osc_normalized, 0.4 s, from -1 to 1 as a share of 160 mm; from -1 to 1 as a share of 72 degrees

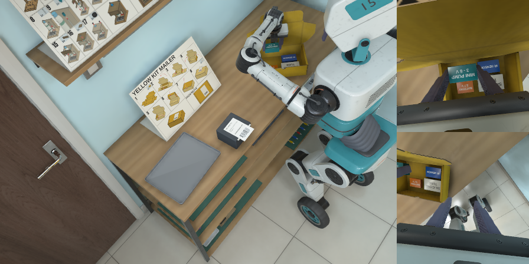R 309 -201 181, 11 13 -98, -63 -76 -17, 59. L 523 -33 105, 21 -17 -96, -63 -78 0, 68. Base. Camera -392 933 1400, 50 -24 -83, -62 -77 -15

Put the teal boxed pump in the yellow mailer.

[0.000, 0.000, 0.000, 0.000, 0.000, 0.000, 0.08, 0.007, -0.002, -0.094, 0.000, 0.000, 0.000, -0.02, 0.000, 0.000, 0.000]
